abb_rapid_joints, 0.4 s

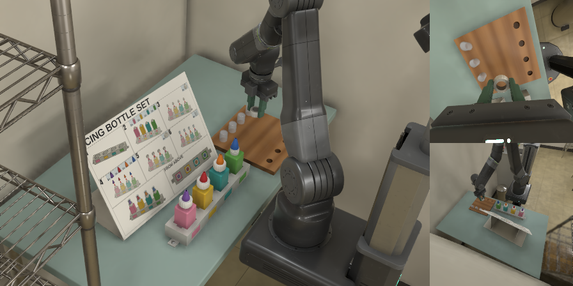R joints 37 35 100 0 45 -109, 361 -314 137, 0 -1 -100, -95 30 0, 34. Torso joints 487. Base. Camera -210 1024 1242, 35 -67 -65, -86 -51 6
MoveAbsJ [37.4,35.0,99.6,-0.4,45.0,-109.5], vmax, fine, tool0;
g_MoveTo 33.8;
Set_torso [487.1];
Set_base [0.0,0.0,0.0];

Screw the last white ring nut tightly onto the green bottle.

MoveAbsJ [28.3,25.0,108.6,-0.3,46.2,-144.6], vmax, fine, tool0;
g_MoveTo 0.4;
Set_base [-0.2,0.1,0.0];
